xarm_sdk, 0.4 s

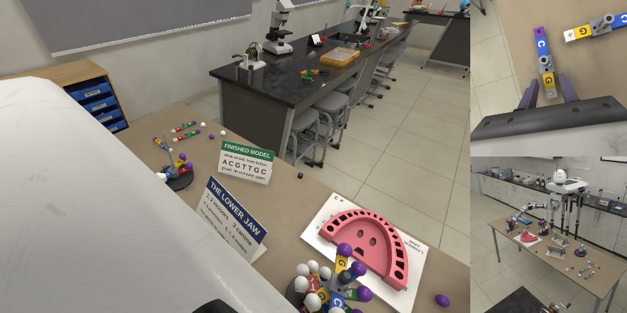R 808 -334 27, -4 -49 -87, -100 8 0, 40. Base. Head 44 43. Camera 230 57 660, 53 51 -68, 69 -72 0
arm.set_servo_cartesian([808.4, -333.9, 27.0, -180.0, -29.3, -94.6])
arm.set_gripper_position(312)
base.move(0.0, 0.0, 0.0)
head.move(43.8, 43.0)

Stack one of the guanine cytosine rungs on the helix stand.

arm.set_servo_cartesian([808.1, -334.3, 19.6, -179.7, -29.1, -94.7])
base.move(0.0, 0.2, 0.0)
